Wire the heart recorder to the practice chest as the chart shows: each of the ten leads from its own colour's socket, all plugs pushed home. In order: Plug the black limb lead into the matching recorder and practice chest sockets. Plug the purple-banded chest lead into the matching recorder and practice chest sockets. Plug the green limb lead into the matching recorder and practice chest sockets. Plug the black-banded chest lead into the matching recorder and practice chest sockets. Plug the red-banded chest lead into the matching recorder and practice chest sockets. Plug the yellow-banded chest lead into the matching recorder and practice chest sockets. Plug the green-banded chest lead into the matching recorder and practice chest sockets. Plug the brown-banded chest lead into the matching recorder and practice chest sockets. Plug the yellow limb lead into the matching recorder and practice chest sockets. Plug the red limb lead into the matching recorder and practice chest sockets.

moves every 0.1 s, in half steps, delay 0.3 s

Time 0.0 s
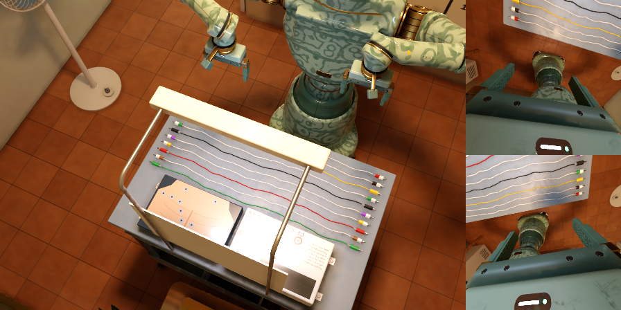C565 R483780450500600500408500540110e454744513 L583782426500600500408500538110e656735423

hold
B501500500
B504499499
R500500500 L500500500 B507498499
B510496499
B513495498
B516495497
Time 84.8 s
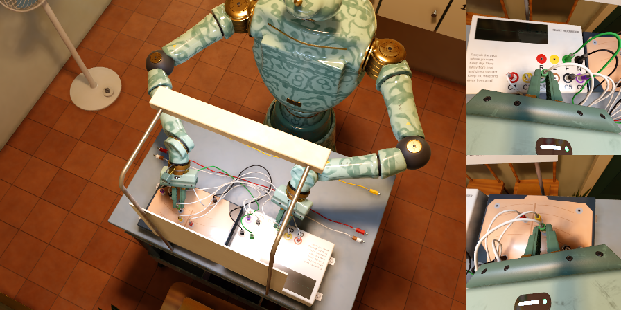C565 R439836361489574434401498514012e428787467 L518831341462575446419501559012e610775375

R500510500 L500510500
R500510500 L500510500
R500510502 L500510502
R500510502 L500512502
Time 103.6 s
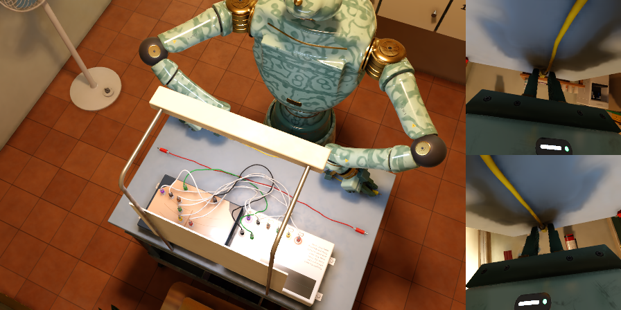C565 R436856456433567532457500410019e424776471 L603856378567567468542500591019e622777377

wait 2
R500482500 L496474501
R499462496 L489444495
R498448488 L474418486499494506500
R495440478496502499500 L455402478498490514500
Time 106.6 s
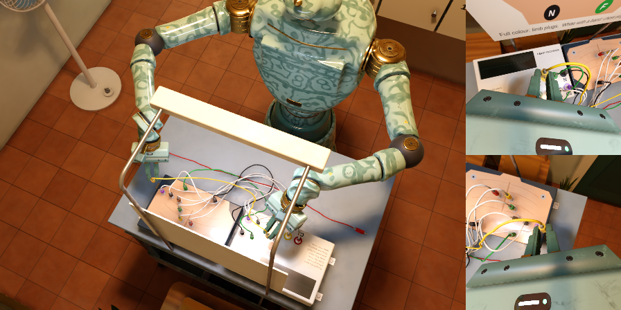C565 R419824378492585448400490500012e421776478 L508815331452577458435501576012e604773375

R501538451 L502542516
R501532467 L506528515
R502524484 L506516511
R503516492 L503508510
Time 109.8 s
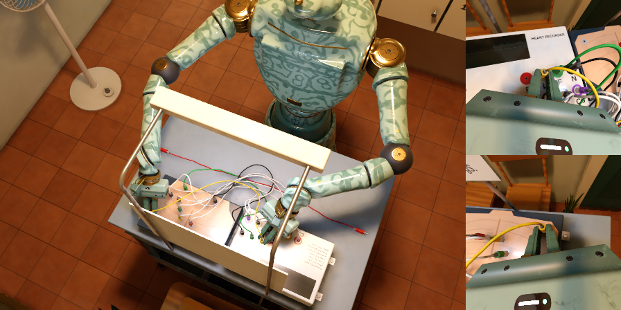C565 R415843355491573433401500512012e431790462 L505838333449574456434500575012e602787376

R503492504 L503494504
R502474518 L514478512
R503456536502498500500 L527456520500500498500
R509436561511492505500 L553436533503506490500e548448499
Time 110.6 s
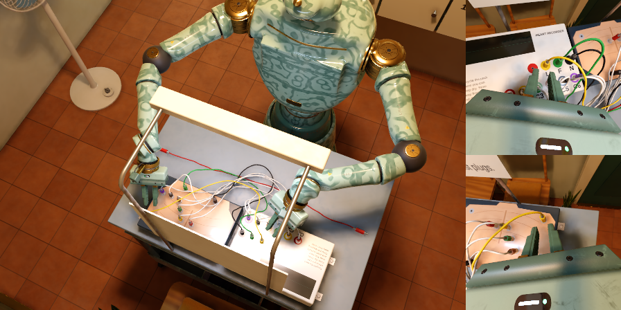C565 R417830368492579439400495507019e424782473 L517826339455580460438504578019e613777376

R513488563542472522500 L571492516510526454500
R513494561542472522500 L569498515510526454500
R512498557542474522500 L566502513508524454500
R511504553544474522500 L564508511508524454500
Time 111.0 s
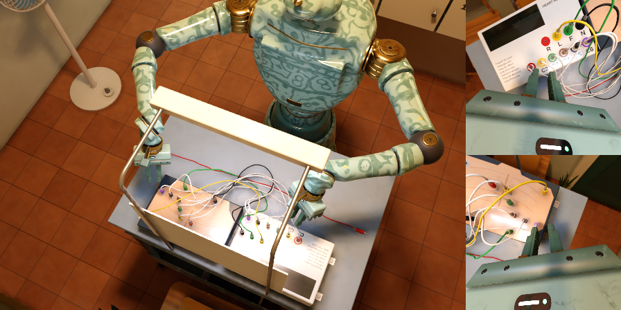C565 R420825382488590459403481487019e422774476 L532821344473591469454516587019e617769376

R511508551542474522500 L564512509508526454500
R509510551542472522500 L564514509507526453500
R509512549542472522500 L560516508507524453500
R509516547542474524500 L557520506508524454500
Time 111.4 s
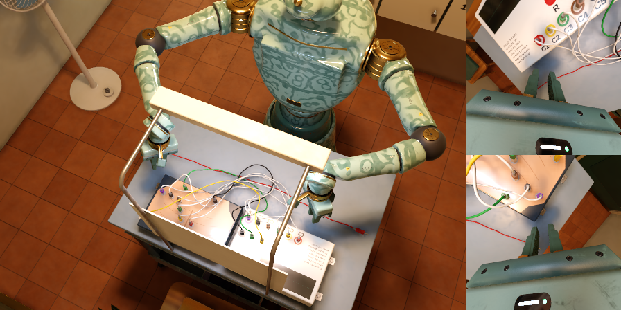C565 R423825395477596488413474458019e424768473 L548823346504597477483524596019e616764377

R510520545542474524500 L559526506510524454500
R510524543542472522500 L559530504510526454500
R508528543542472522500 L555530502508526454500
R504532542540474525500 L553534503506524455500
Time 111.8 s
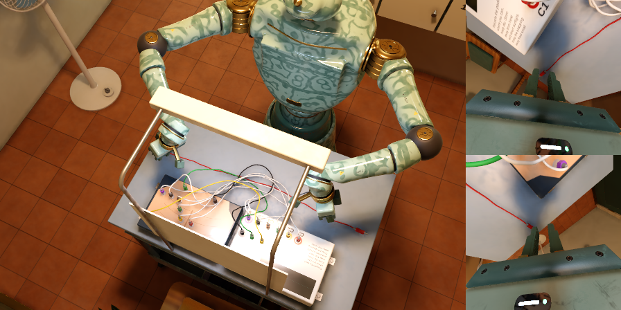C565 R425829405460591511429477433019e427766467 L561828347533592478509520598019e613763377

R503534538538474523500 L551540503506524455500
R504538532535476519500 L546542500506522459500
R502542528531480518500 L538544499505518467500
R499538518520488511500 L526540498503512479500
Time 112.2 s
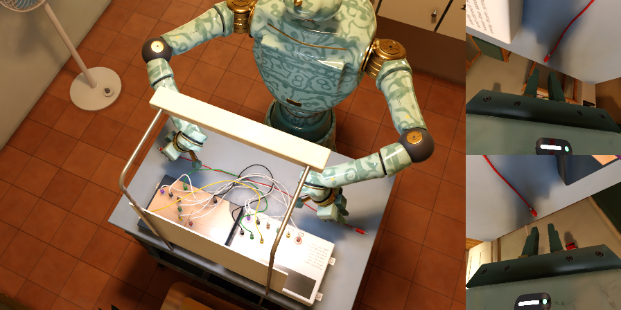C565 R426835413444579525446488417019e430767462 L572835348555579474530510595019e609765376

R497532510 L516532500501506490500
R499518506502498502500 L508518501
R501508504 L502506502
L502502502
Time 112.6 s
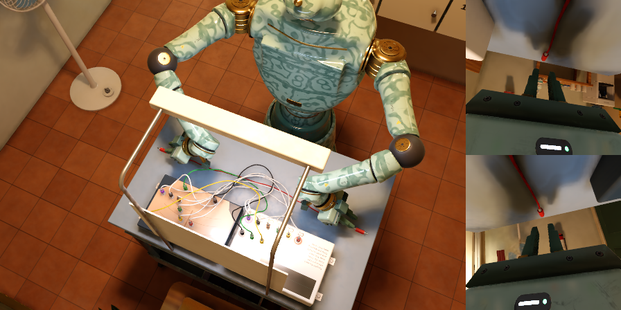C565 R427844418433567531458500409019e433772457 L579845347567567469543499591019e605771375

hold
hold
hold
R485506508500502498500 L513506494
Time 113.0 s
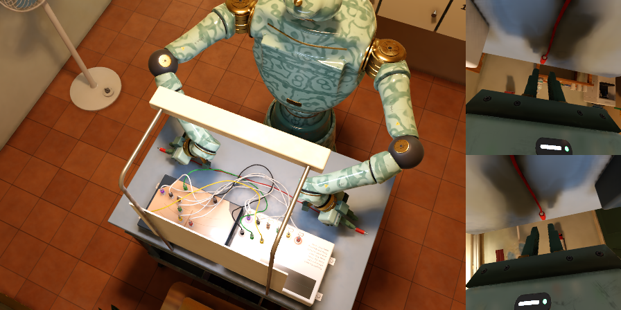C565 R426846419432567531458500409019e434774456 L580847347568567468543500590019e605773375

R472514514 L524514486
R470520514498502500500 L526520486500502500500
R473524512 L523524489
R483528508 L517528494500502500500
R493528505 L508530497
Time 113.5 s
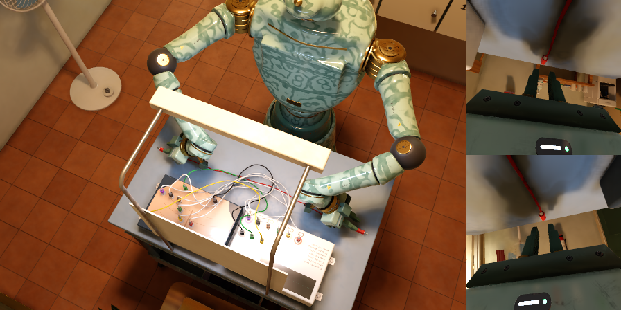C565 R423847420433567532457500410019e432775459 L583848345568567468543500590019e607774375

R498522502 L504524499
R502516502 L500516500
R502508500 L500508500
L500502502
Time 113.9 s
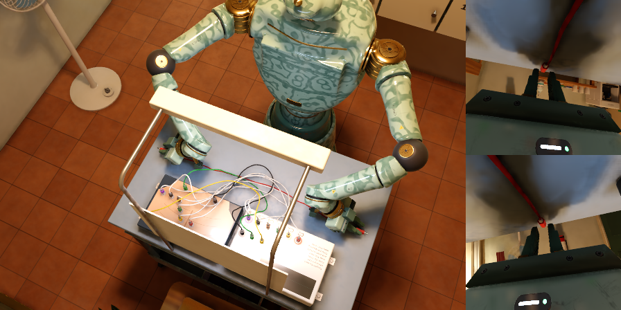C565 R419854422433567532457500410019e431780461 L586855343567567468544499590019e610780375

hold
R500500500500500498481 L500500502500500500480
hold
hold
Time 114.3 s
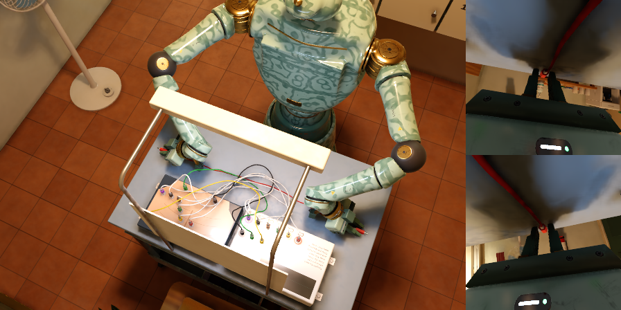C565 R419856422433567532457500410019e431781460 L586857343567567467544500590020e609781375

R500500502
hold
hold
R502476498 L498474500
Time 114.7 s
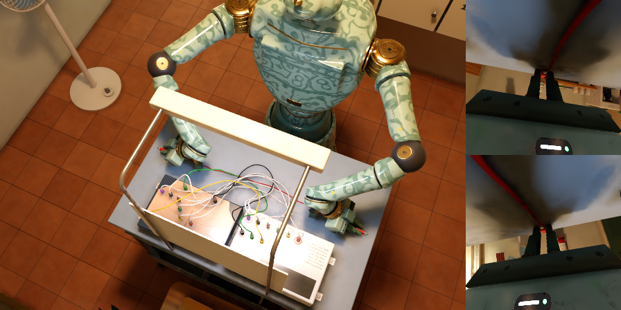C565 R419856422433568532457500410012e431781460 L586857343567567467544500590012e609781375

R505450491 L492444499500500502500
R513424474494506497500 L479414495499496510500
R522406453485512492500 L464396491497490519500
R531404433476518487500 L449396485496482527500
R538414422467522482500 L439404482495478535500
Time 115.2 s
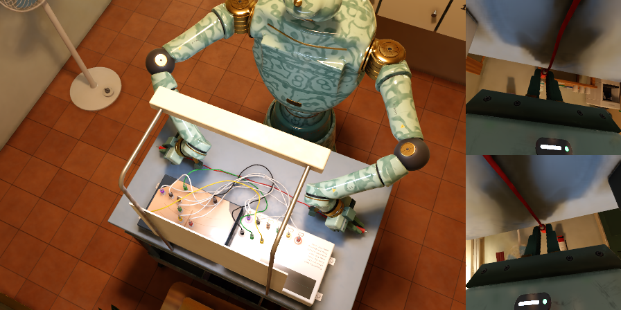C565 R421846419435569531455498411012e431774460 L584845343565569468543502590012e611773375

R541426416463524481500 L433416481494476541500
R540434414463526479500 L431428481492474544500
R540444412461526479500 L432440479492474544500
R540452412459526480500 L430446479492476544500
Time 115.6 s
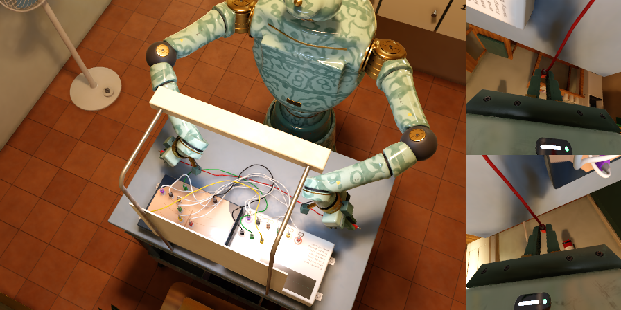C565 R428827402449583523440485421012e435764456 L571824339550583474526514595012e610760377

R541462416459526480500 L433456481492476544500
R539468418461524479500 L437464483492476544500
R539474418461526479500 L437470483492474544500
R537478420461526479500 L437476481492474544500
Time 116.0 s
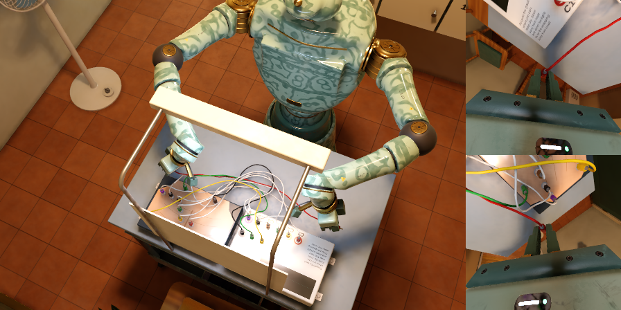C565 R436817385464593508425476439012e440761451 L557813335528593478504522597012e608757377

R535484420459526482500 L437482481490476544500
R534490425459526482500 L441488484490476544500
R536496424459526480500 L441494484492474544500
R534500427459526480500 L443498484492474544500
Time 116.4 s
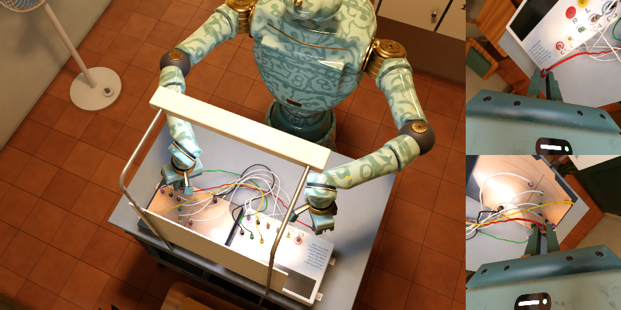C565 R445811364479596483409474466012e447762445 L541806331498597475474523594012e607757377

R532506429459526480500 L443506484492474544500
R533514431459526480500 L447514485490474544500
R535522432459526480500 L448524487490474544500
R536532436461524479500 L450534489492476542500
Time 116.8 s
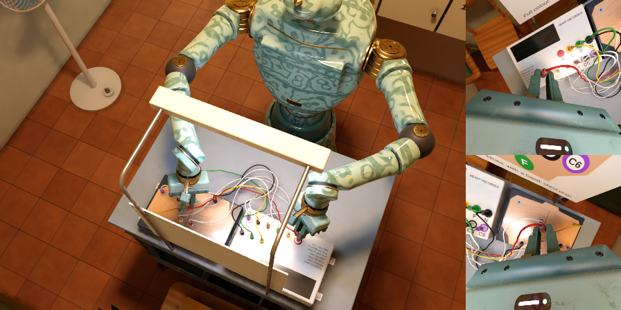C565 R451810349486591461402481489012e449764442 L529805328475592469452516586012e608760377

R534552441468520484500e524538483 L451550493493482533500
R533566449479514491500 L455566498493488523500
R528570470489506495500 L473574506496494513500
R523572491 L488572514
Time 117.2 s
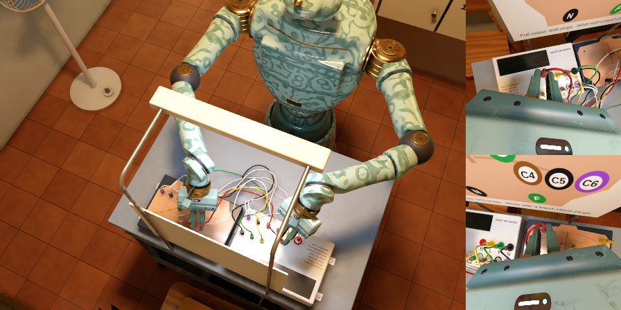C565 R459818333489577437401498514012e454773439 L516813325454577457433501574012e609770375

R515558508 L497558519
R512544516 L503544520
R508528515 L506528517
R506514511 L506514511
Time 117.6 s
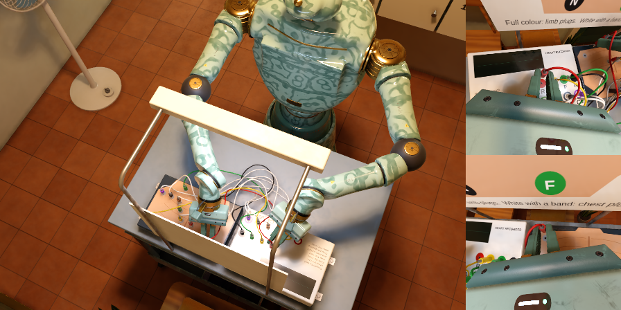C565 R464832329489574434401500516012e459781436 L512827327450574455431498572012e608779375

L503504508
hold
R500500502
hold
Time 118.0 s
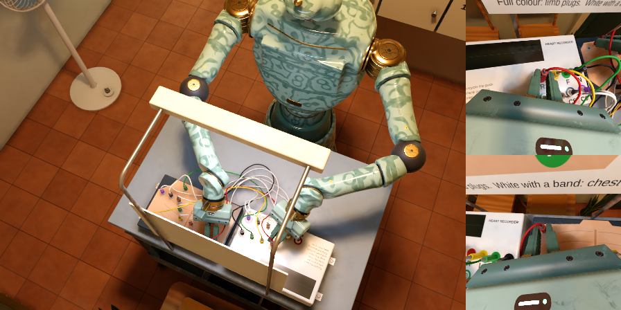C565 R466836331489574434401500516012e457783437 L513831330450574455431498572012e609781375

hold
hold
R500500500 L500502500500500498500
R500504498 L500506498497500496500
R502506498 L500508498497500496500
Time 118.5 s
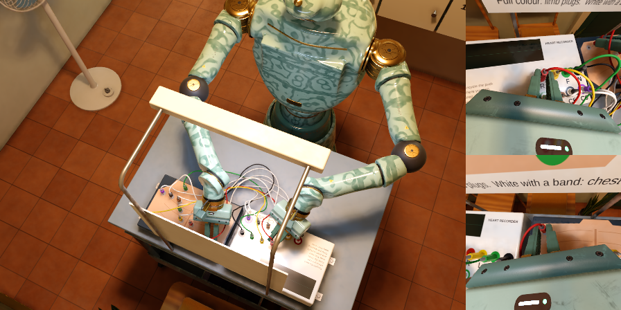C565 R466837331489574434401500516012e457783437 L513831330450574455431498572012e609781375

R502508500 L500510500
R502508502498500500500 L500510502
R500510502 L500510502
R500510502 L500510502
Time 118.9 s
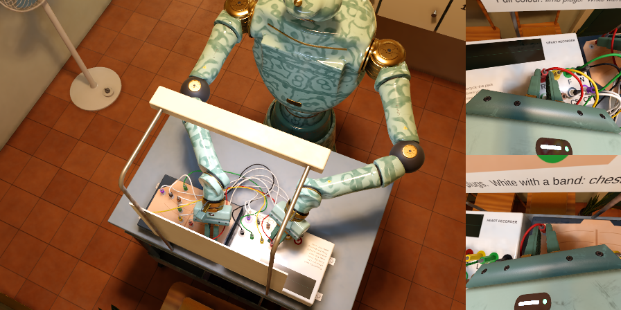C565 R466838331489574434401500516012e458784437 L513833329452575454431500572012e608781375

R500508502 L500510502
R500510502 L500512502
R500514500 L500514500
R500516500 L500516500
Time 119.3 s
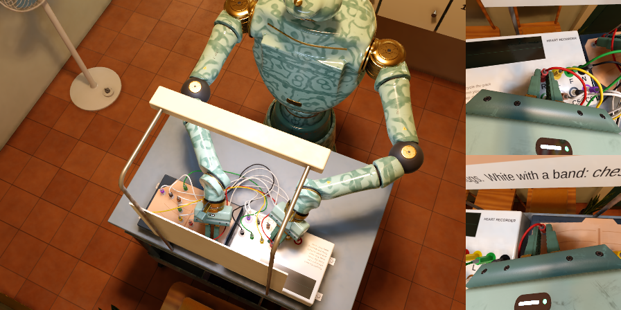C565 R466840331489573433401500516012e458785437 L513835330452574454431500572012e608782375

R500516500 L500516500
R500518500 L500518500
R500522500 L500522498
R500526500 L500526498
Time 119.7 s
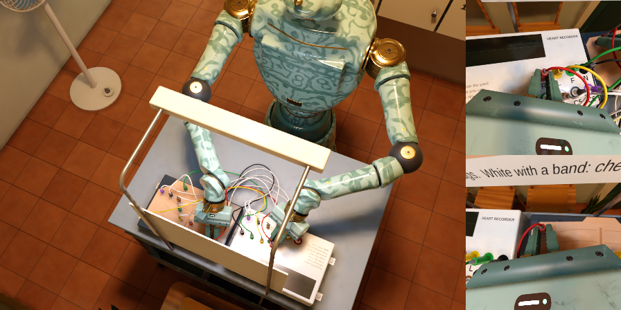C565 R466841331489573433401500516012e459786437 L513837330451574453431500572012e608783376

R500524500 L500524498
hold
hold
hold
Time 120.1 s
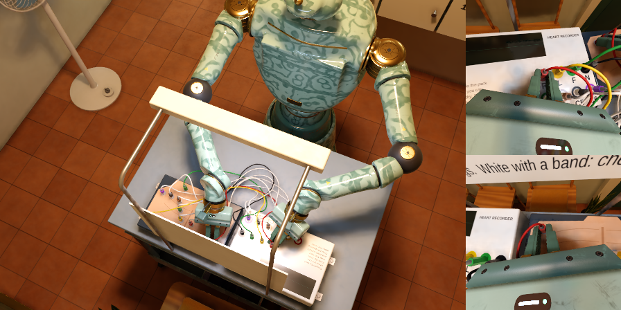C565 R466843331489572432401500516012e459787437 L513838330451573453431500572012e608785376

hold
R500510502 L500510500
R500504502504500499510e500490498 L500504500504500497510
R501502504504500499507 L500502502502500498507
R500498502 L500498502
hold
R501494504 L502496502
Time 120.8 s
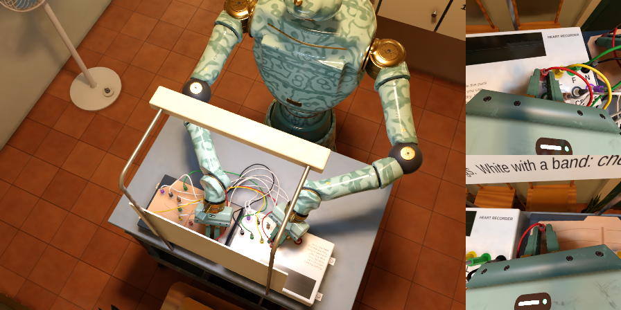C565 R466843331489573433401500516022e459786437 L513839330452574454431500572022e608784376

R502482516 L510484511
R502466532 L521466523
R504446554 L540444539e549464503
R506432572500500500540 L551430549500500500540
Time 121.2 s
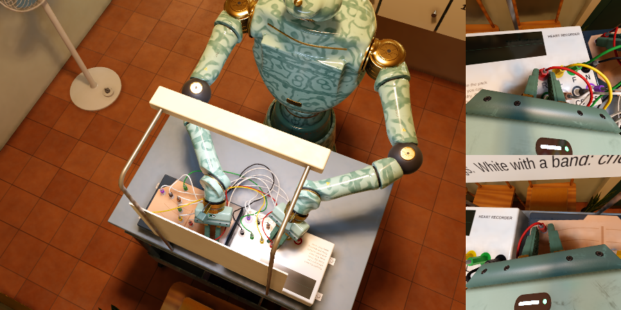C565 R466843331489574433401500516019e458786437 L513838330452574454431500572019e608784376

R505430582502500500540 L558430554502500500540
R506432586502500500539 L563432558502500500540
R504438586 L565438558502500500511
R502442585e455452555 L562442556
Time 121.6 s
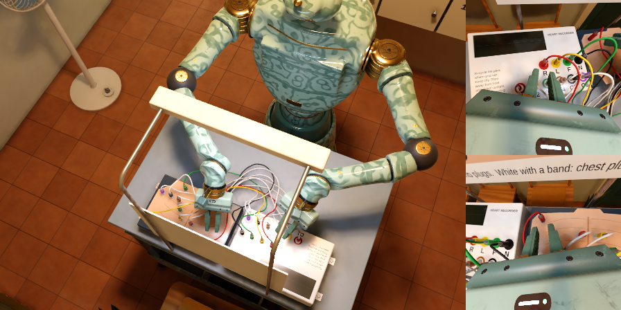C565 R467832342489573433401500517031e446777444 L521827337452574453431500572028e619778376

R501450577 L556450551
R501460566 L550458541
R501472548 L536472529
R500482528 L521484517
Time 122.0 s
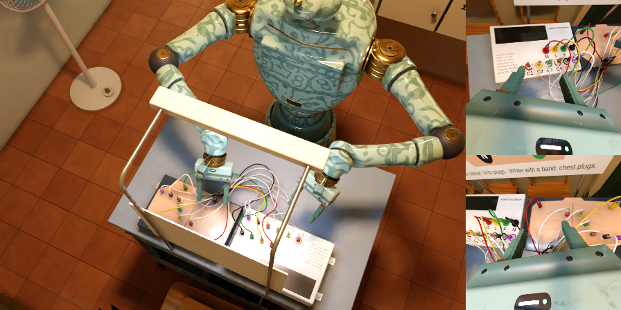C565 R468818361489573433401500516070e434767456 L535813349452574454431500572070e634771382

R500492512 L509492509
R501498504
hold
hold
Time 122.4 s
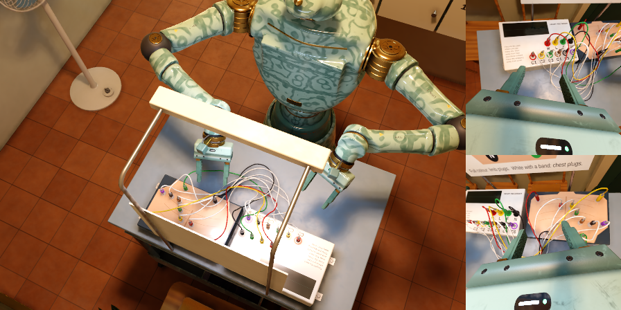C565 R468811372489574433401500517070e429762464 L544806356452574454431500572070e643768386

hold
hold
hold
hold
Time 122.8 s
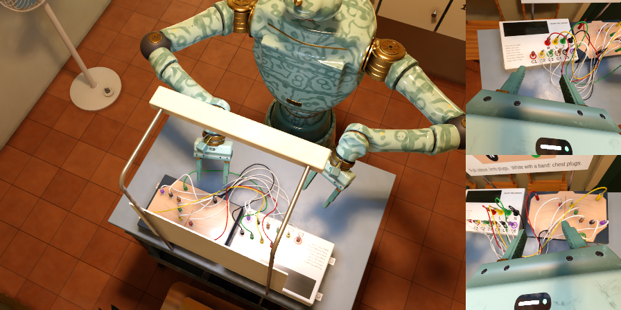C565 R468811372489574434401500517070e429762464 L544806356452575454431500572070e643768386

hold
hold
hold
hold
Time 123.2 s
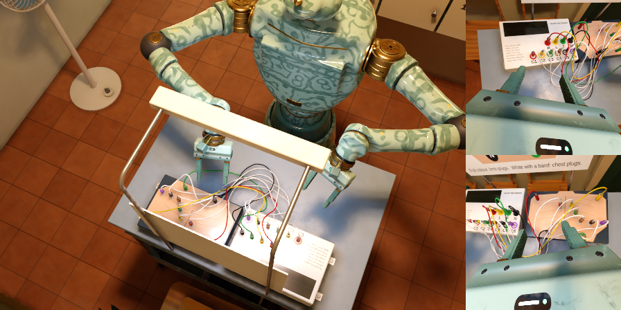C565 R468811372489574434401500517070e429762464 L544806356452575454431500572070e643768386

done
